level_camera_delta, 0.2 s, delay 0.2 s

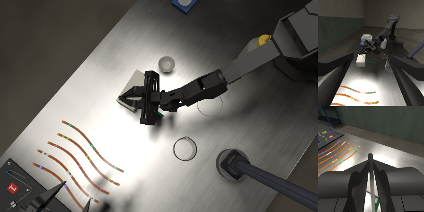R -108 753 162, -86 50 8, 8 -2 100, 5. L -189 597 -89, 55 19 81, 83 1 -56, 66. Camera 886, 0 98 18, 100 0 0

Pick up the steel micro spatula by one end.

R502502501502499498495 L500500500500500500500
